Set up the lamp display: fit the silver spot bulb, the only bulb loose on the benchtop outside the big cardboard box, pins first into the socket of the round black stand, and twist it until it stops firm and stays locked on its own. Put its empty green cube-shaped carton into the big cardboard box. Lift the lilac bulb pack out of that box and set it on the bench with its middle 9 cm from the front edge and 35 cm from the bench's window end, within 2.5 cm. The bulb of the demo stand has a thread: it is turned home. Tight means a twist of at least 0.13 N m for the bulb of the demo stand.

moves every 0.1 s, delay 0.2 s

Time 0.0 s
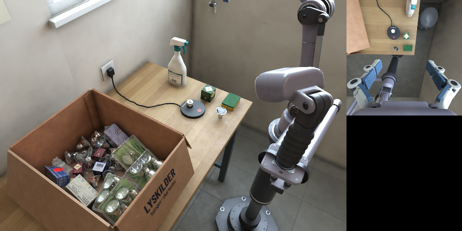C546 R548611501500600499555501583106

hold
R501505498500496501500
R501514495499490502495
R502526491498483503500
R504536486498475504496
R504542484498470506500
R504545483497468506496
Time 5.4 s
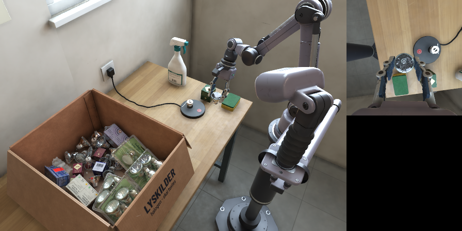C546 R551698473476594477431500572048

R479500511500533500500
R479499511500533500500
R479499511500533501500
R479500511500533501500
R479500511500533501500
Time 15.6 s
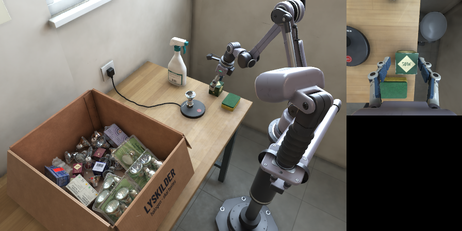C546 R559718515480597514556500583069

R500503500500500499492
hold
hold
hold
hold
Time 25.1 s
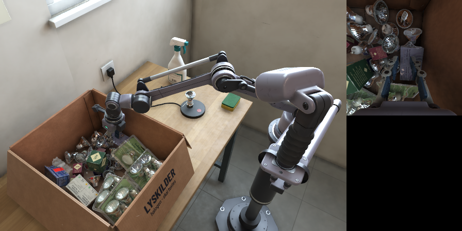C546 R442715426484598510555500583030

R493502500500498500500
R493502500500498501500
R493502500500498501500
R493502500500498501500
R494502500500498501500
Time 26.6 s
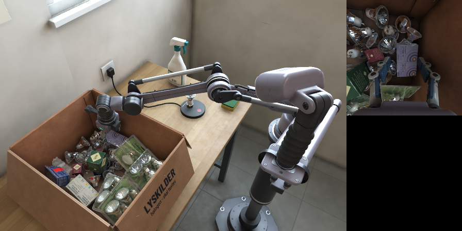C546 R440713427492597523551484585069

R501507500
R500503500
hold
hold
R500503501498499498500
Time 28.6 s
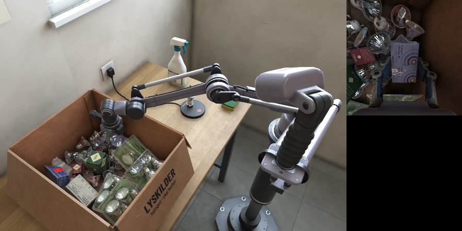C546 R442721428493598518551488585060

R492481505
R491481505
R491479504498500501500
R494473501495500503500
R496467498494500504500
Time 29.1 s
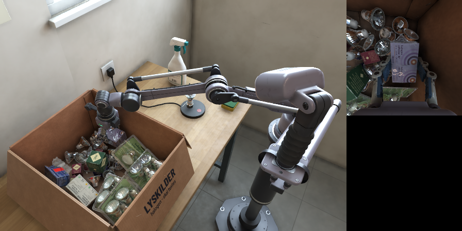C546 R439712430493598518551488585060

R498471497494500504500
R499479498495500503500
R500489499
hold
hold
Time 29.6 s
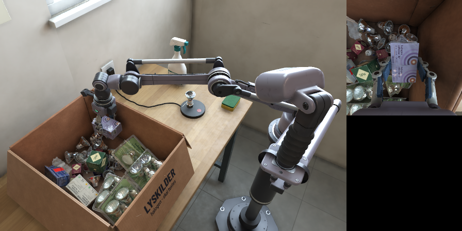C546 R436697430487599508551500586060

hold
R502491497
R506481494
R510469490
R514458486
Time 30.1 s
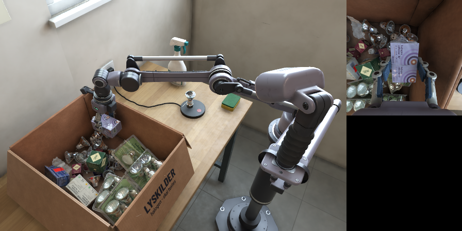C546 R437694429487599508551500586060

R518449483
R522447483499500499500
R531452490498500498500
R542460499498500497500
R553475510498501496500
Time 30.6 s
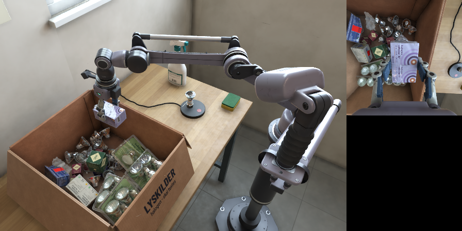C546 R447669421488599507551500586060

R560488518497501495500
R562497523496501494500
R563501524497501494500
R562508522497501493500
R561514519496501493500
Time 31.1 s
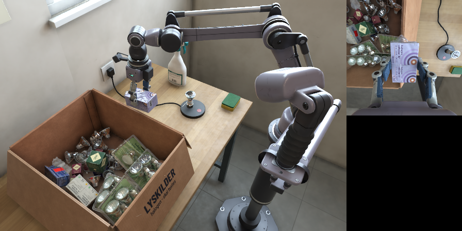C546 R478659429496600502553501585060

R557522516497501494500
R554529514497501495500
R549536510497500495500
R544541507498500495500
R541545505498501495500
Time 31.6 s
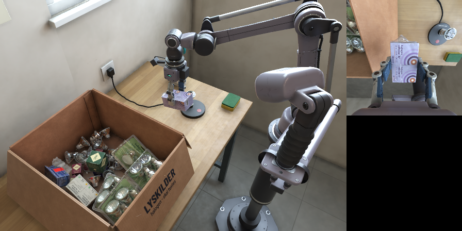C546 R510670438506600495554501584060

R539547504498501495500
R533546503498500496500
R526547502499500497500
R515547501
R507545500500500499500
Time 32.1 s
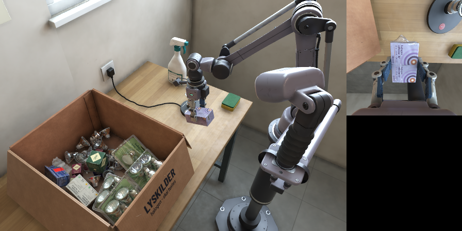C546 R531696441513599491555500584060

R503537499
R501528499
R501521499
R501516499
R504511497
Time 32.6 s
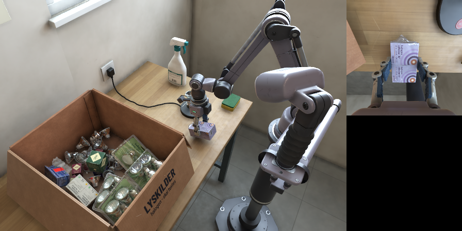C546 R535717440514599491555500584060

R507508495
R508508495
R506508496
R503505498
R501502499499500499512
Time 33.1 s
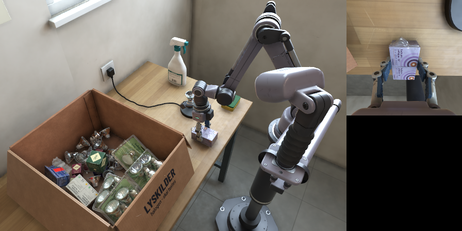C546 R538723438514599491555500584060

hold
R500501500500500500500
hold
hold
hold
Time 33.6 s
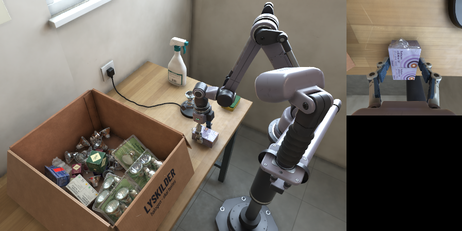C546 R539724438515598491555500584072

R500493500
R500485500500500500508
R500476500
R501468500500500500509
R501461500
R501457500500500500505
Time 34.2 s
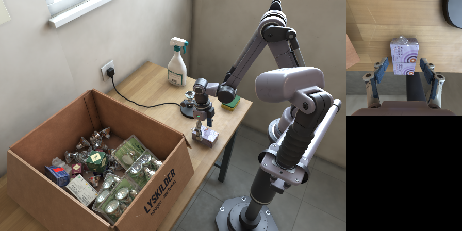C546 R538717438515598491555500584080

R501458499
R501465499
R500474500
R500483500
R500492500
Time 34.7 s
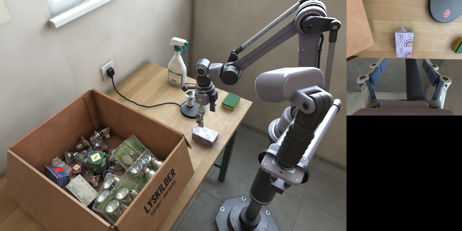C546 R539695438515598491555499584092

hold
hold
hold
hold
hold
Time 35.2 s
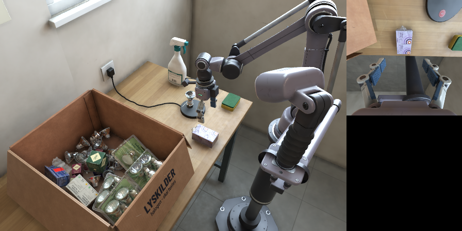C546 R539691438515598491555500584092

hold
hold
hold
hold
hold
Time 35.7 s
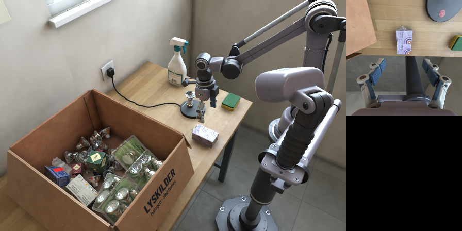C546 R539691438515598491555500584092

hold
hold
hold
hold
hold
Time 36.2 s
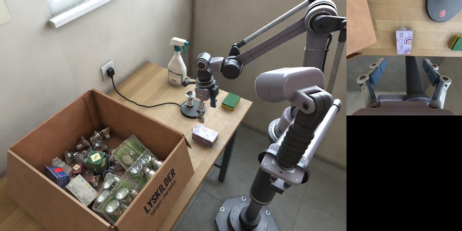C546 R539691438515598491555500584092

hold
hold
hold
hold
hold
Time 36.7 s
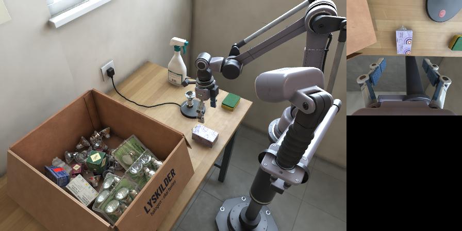C546 R539691438515598491555500584092

done
